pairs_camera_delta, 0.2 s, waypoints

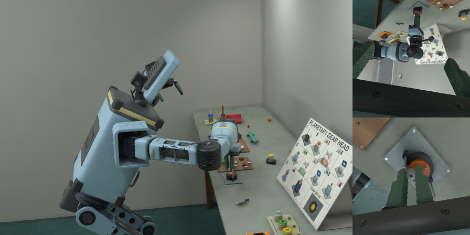R 252 237 1895, 8 95 29, 88 7 -47, 13. L -24 -114 2107, 49 74 -46, 85 -32 41, 110. Base. Camera 1645, -8 -95 -29

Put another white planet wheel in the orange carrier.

R: position x=+0 y=+5 z=+1 grip=-13 | L: position x=+0 y=+0 z=+0
